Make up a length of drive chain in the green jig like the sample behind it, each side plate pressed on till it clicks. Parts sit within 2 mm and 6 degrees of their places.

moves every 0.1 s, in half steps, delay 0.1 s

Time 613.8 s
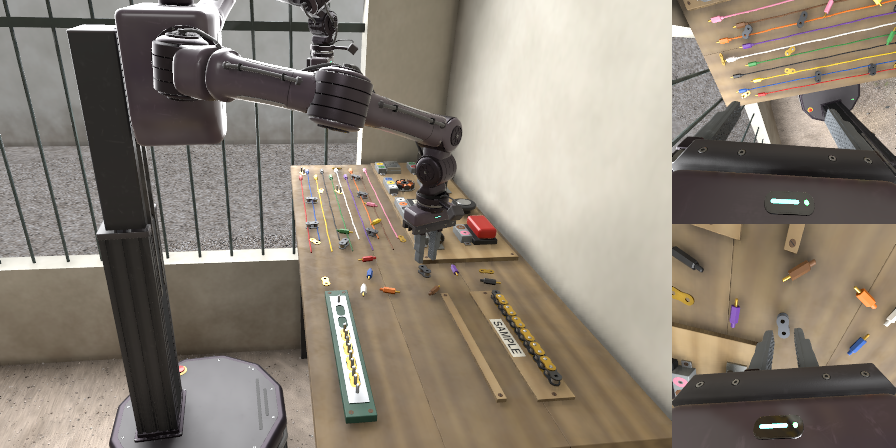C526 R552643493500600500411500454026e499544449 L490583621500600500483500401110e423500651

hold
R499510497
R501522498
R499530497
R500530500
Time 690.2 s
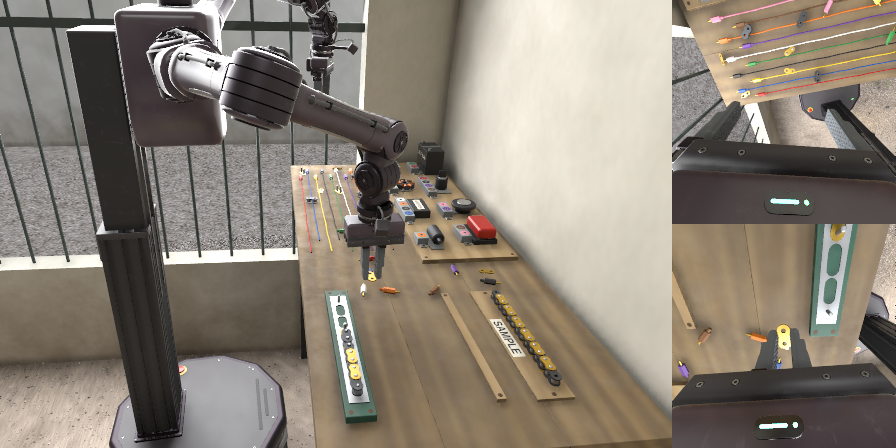C526 R517636458500600501401500485015e468536412 L490582620500600500483500401110e423501651

R464500389
R468500401498502499500
R469502409498504499500
R476504422
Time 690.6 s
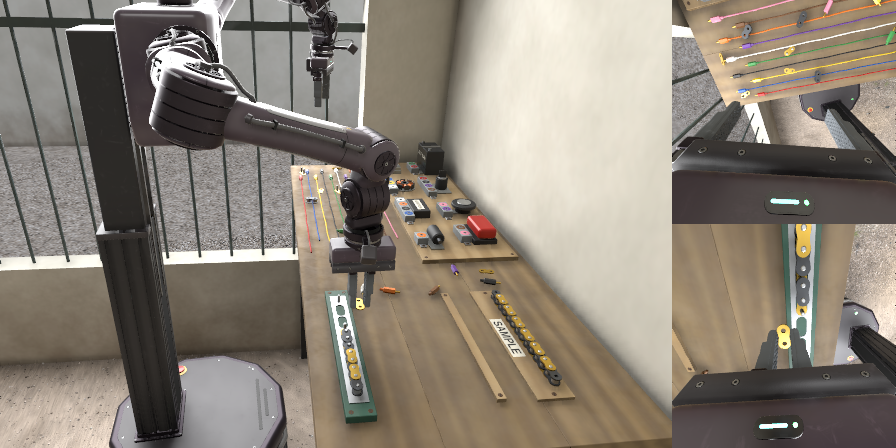C526 R511637437500600500401500487015e453538406 L490582620500600500483500401110e423500651

R478508434500502500500
R483512450500502500500
R486514466
R492514480
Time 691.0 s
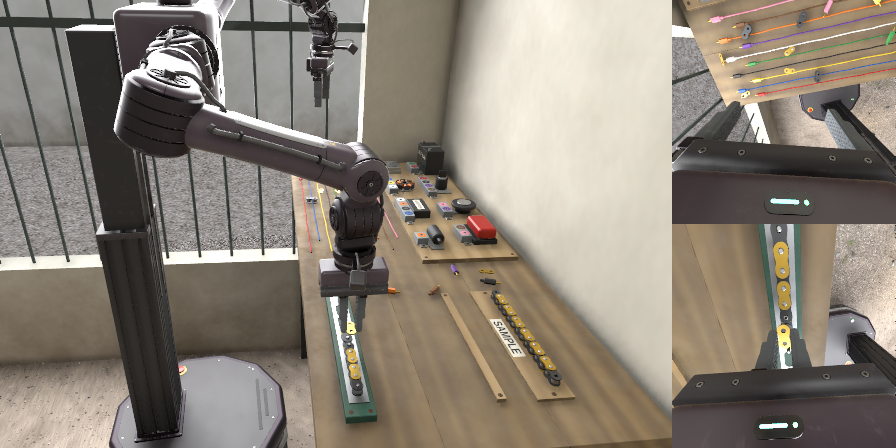C526 R507640423500600500401500488015e442540403 L490582620500600500483500401110e423500651

R496512492
R498506499
hold
hold
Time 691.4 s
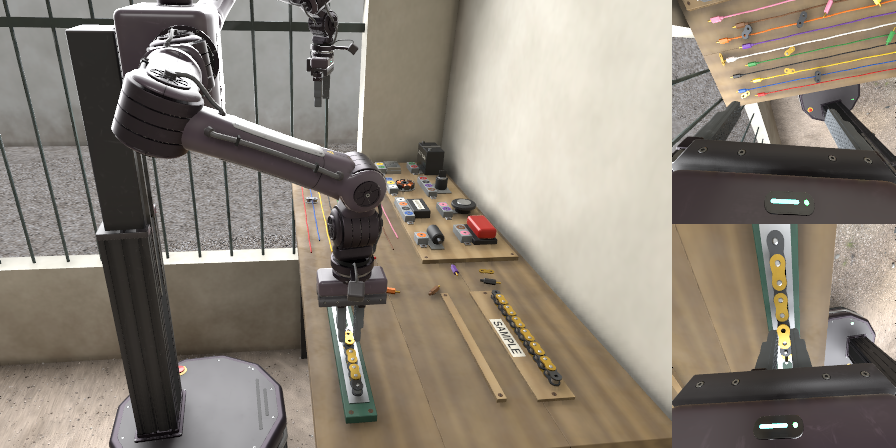C526 R507642422500600500401500488015e443540403 L490582620500600500483500401110e423500651

hold
hold
hold
R498498506
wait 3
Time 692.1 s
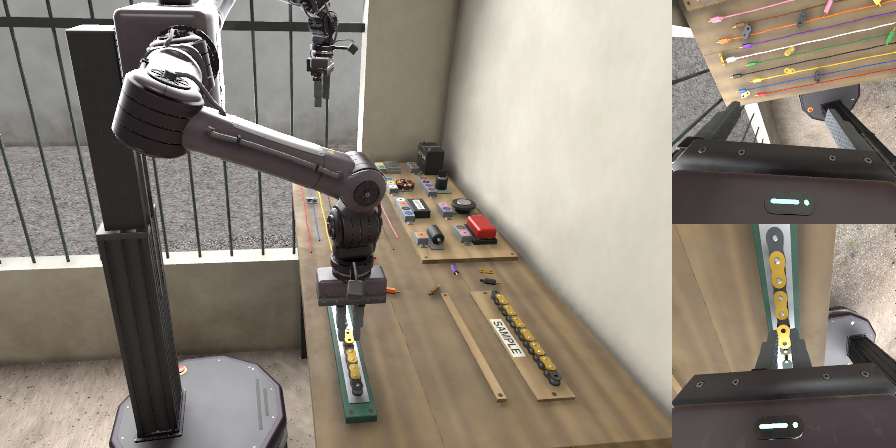C526 R507642422500600500401500488015e443540403 L490582620500600500483500401110e423500651

R497500501
R497504501500502500500
R498506499
R498506499
R497506501
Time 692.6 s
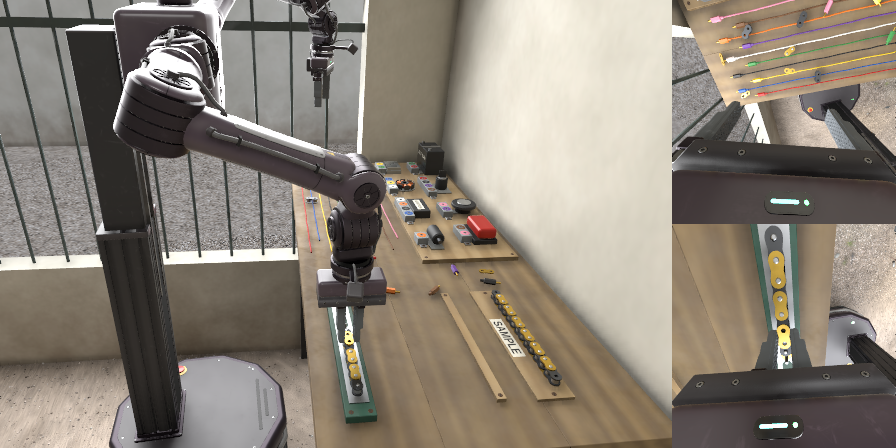C526 R507643422500600500401500489015e443540403 L490582620500600500483500401110e423500651

R497506501
R497504501
hold
hold
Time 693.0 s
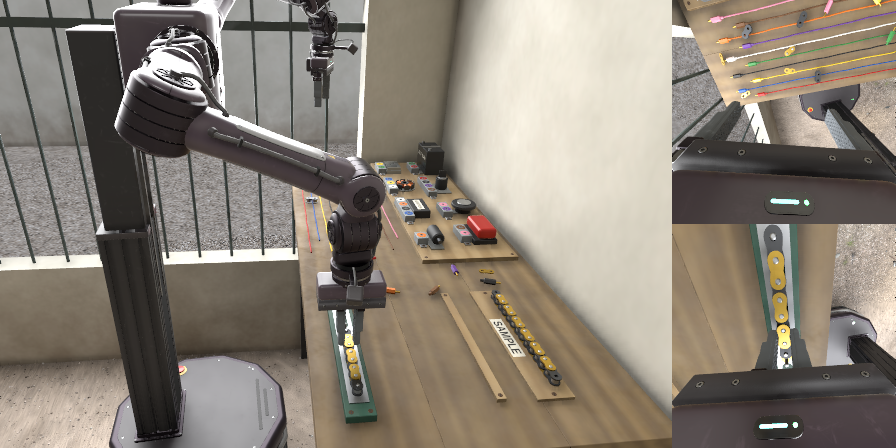C526 R507644422500600500401500489015e444540403 L490582620500600500483500401110e423500651

R498498499
hold
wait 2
R497500501500500500510
R497500501500500500507
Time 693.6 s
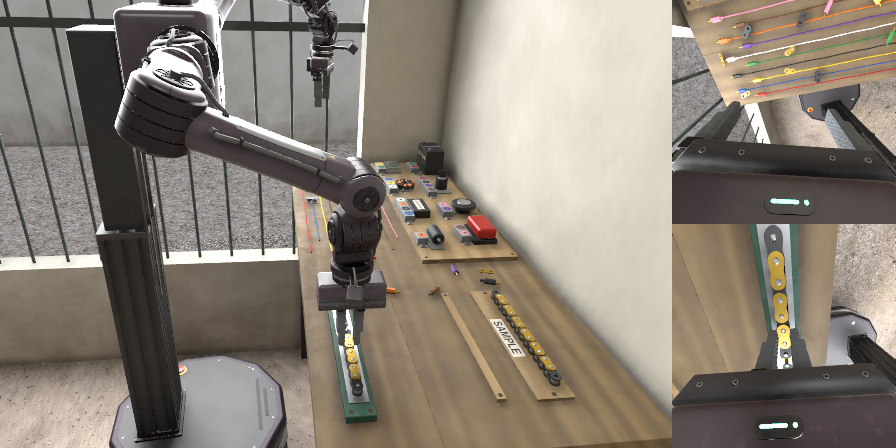C526 R507644422500600500401500489015e444540403 L490582620500600500483500401110e423500651

hold
hold
hold
R499498502
hold
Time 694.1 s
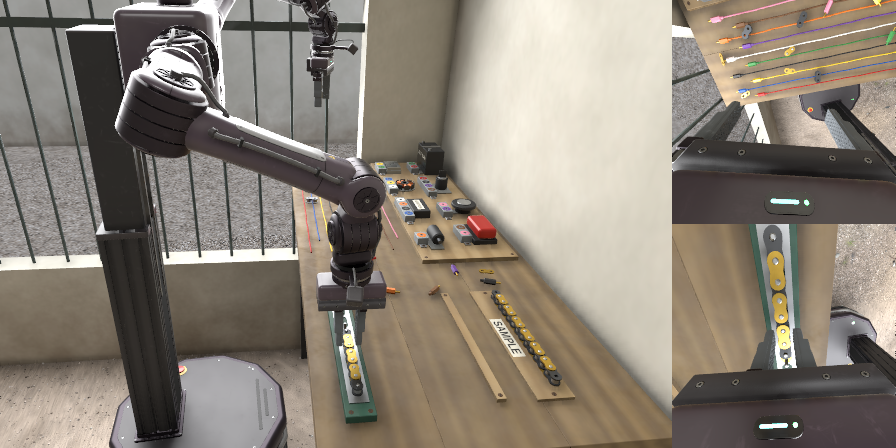C526 R506644422500600500401500489022e444540403 L490582620500600500483500401110e423500651

R499492502
R497486503498500499488
R497488503
hold
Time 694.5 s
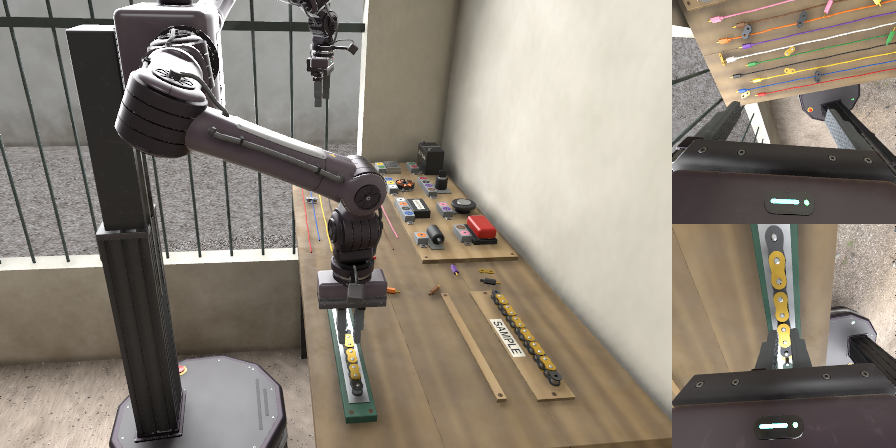C526 R507643422500600500401500489010e443540403 L490582620500600500483500401110e423500651

R497500501
R497506501
R497510501
R497514501
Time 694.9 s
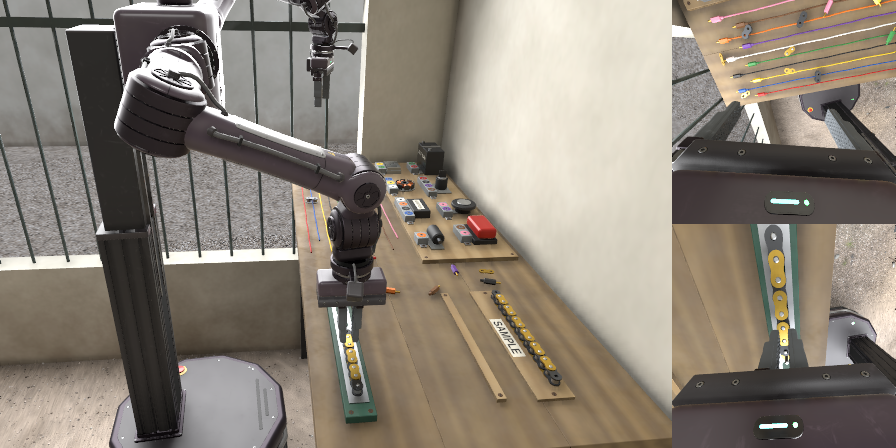C526 R507643423500600500401500489010e444540403 L490582620500600500483500401110e423500651

R497520501
R497526501
R497528501502500501500
hold
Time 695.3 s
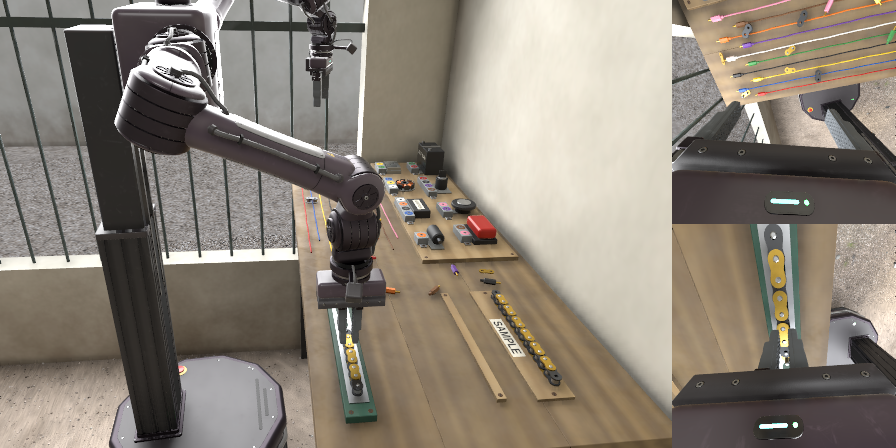C526 R507644423501600499401500489010e445540403 L489582621500600500483500401110e423500651

hold
hold
hold
hold
R498504499
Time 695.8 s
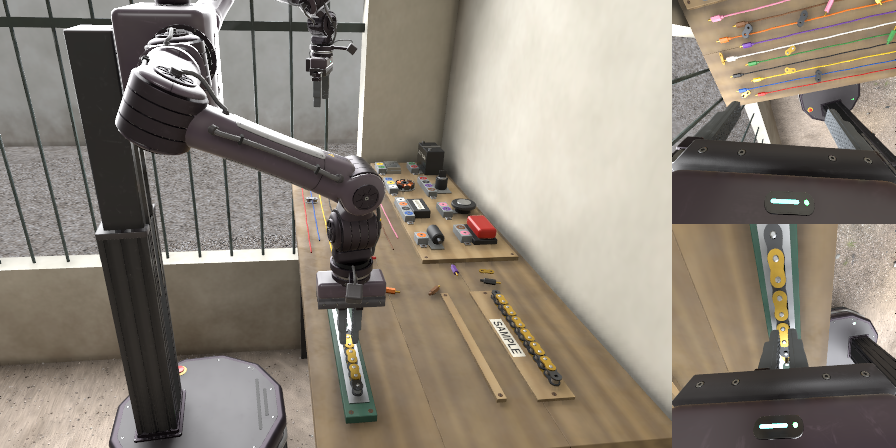C526 R507644423500600499401500489010e445540403 L489583621500600500483500401110e424500651

R498480499
R497444501
R495418503
R493424502
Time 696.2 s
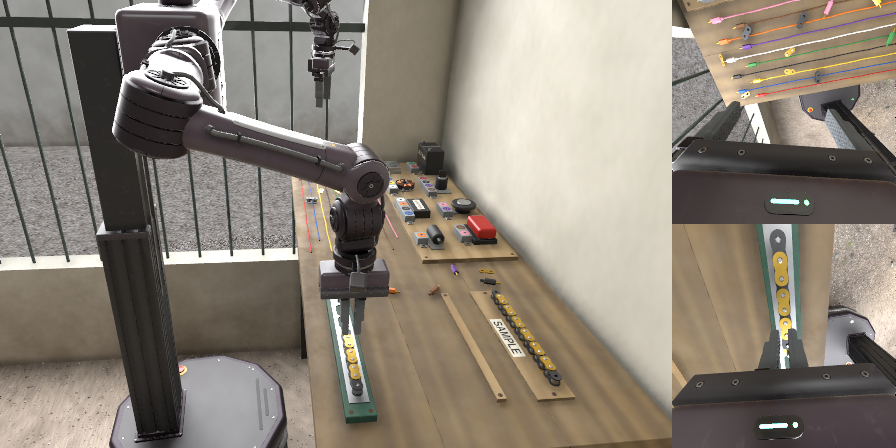C526 R507636423500600500401500489010e442540403 L490583620499600500483500401110e423500651

R493446502
R497472501
hold
hold
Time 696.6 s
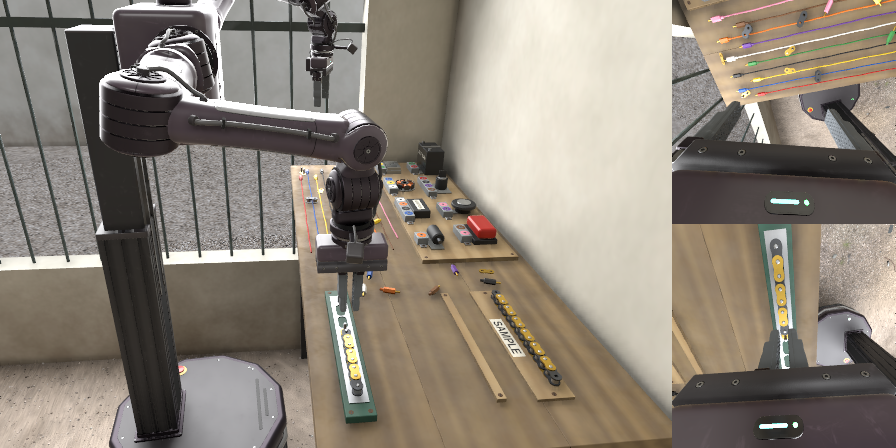C526 R506626423500600500401500489010e438540402 L490582620500600500483500401110e423500651

hold
hold
hold
hold
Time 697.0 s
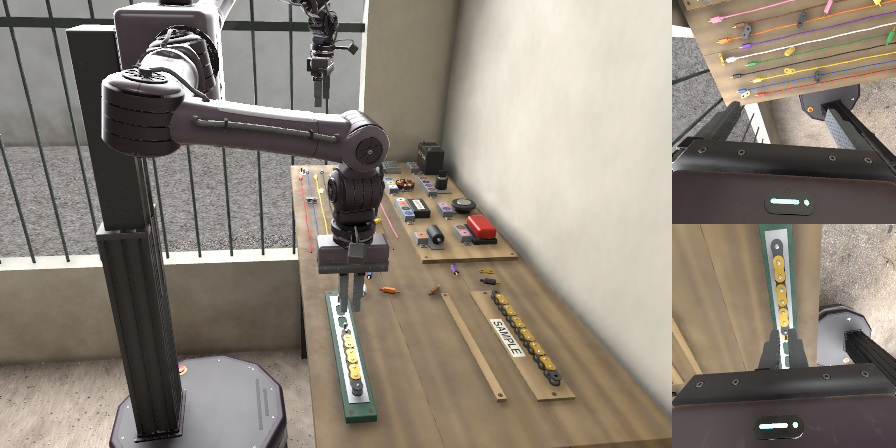C526 R506627423500600500401500489010e438540402 L490582620500600500483500401110e423500651

hold
hold
B500497497
B498489490
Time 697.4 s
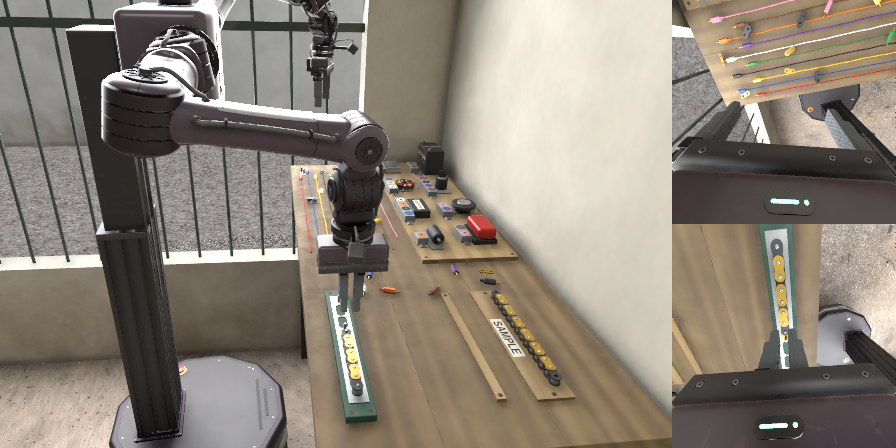C526 R506627423500600500401500489010e438540402 L490582620500600500483500401110e423500651

B496478480
B494467470
B493458461
B491451455
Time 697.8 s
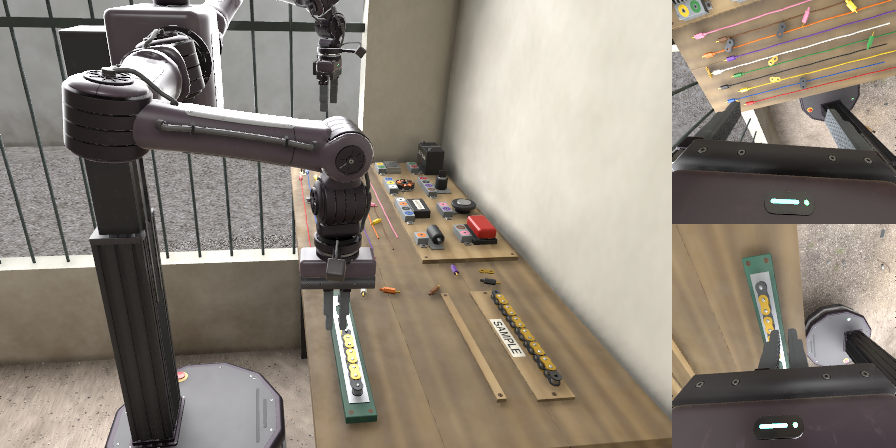C526 R497626400500600500400500498010e427540386 L498583599500600500474499403110e434500634

B490448451
B490447450
B490448452
B491453456
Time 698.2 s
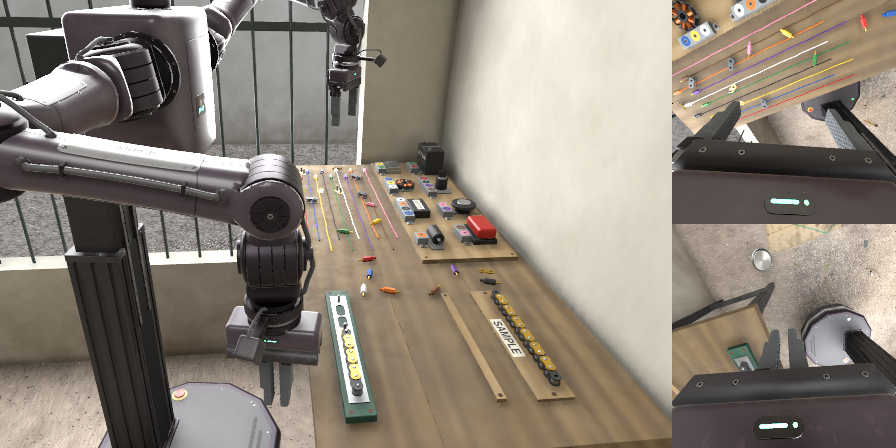C526 R478627367500600500401500512010e410540366 L506582563500600500462500408110e446500612

B492459461
B494467468
B496477479
B498489490
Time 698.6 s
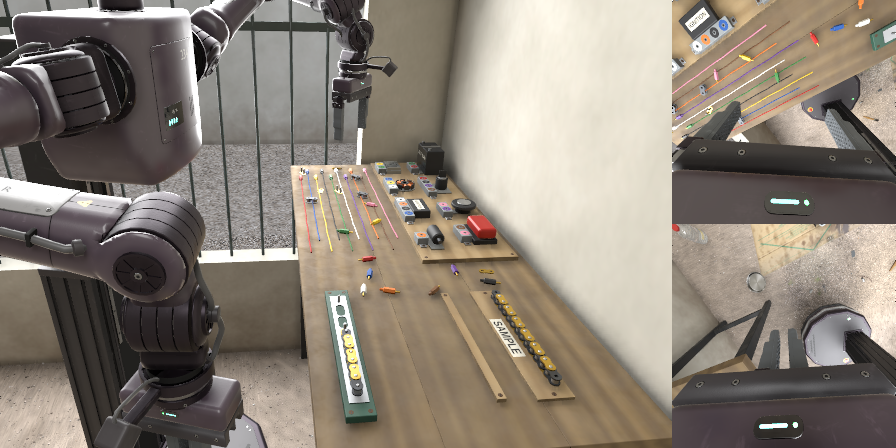C526 R460627342500600500403500523010e390540347 L509582534500600501451500413110e455501587

hold
hold
hold
hold
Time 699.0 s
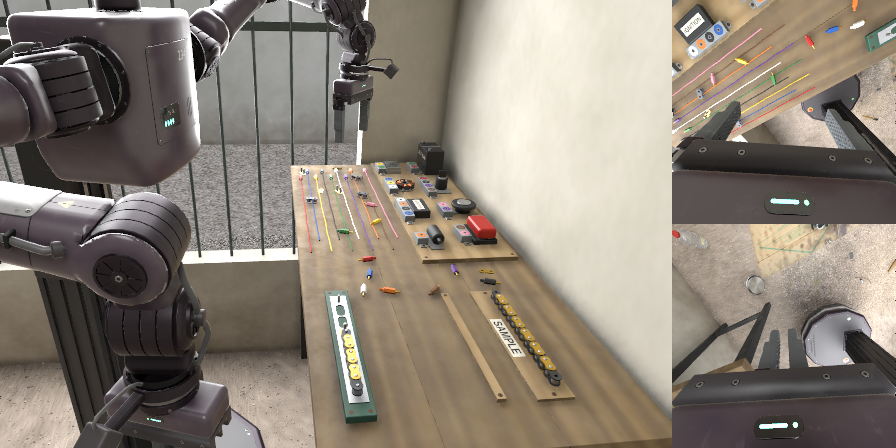C526 R459626341500600500403500523010e387540344 L509583533500600500451500413110e456501583

hold
hold
hold
hold
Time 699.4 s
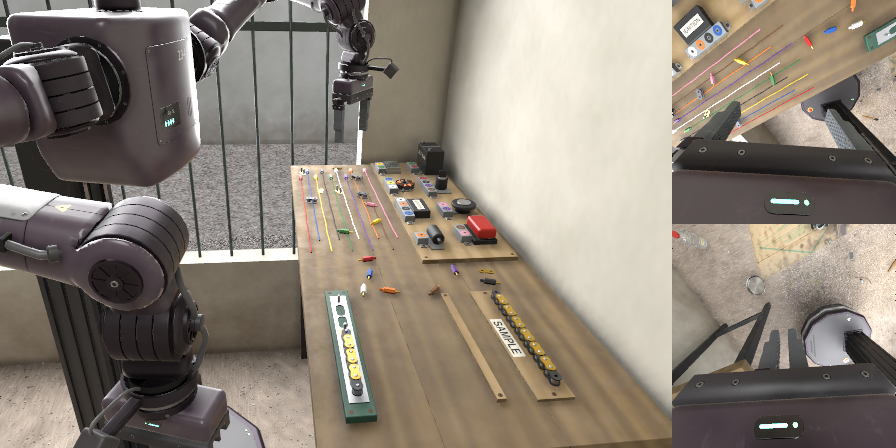C526 R458627340500600500403500524010e387540344 L509582532500600500451500413110e457500583

hold
R499496504 L499500504500498500491
R499484502 L497506508500494500500
R499470502 L496512513500488500500
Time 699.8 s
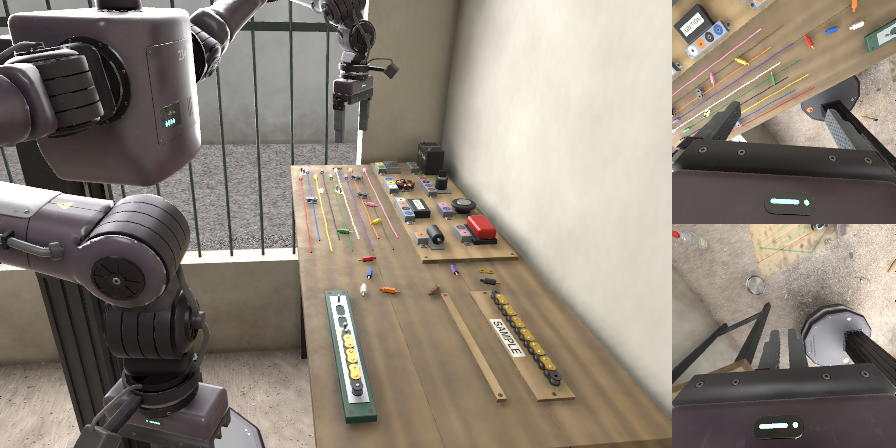C526 R458626340500600500403500523010e387540344 L509583532500600500452500412110e457500583

R501464504e501490498 L496516518500484500500
R501464509e507478498 L496516518500484500500e501502503
R506468513e511472497 L499516516500484500483e497510508
R508472515e516472497 L499516516500484500500e501512503
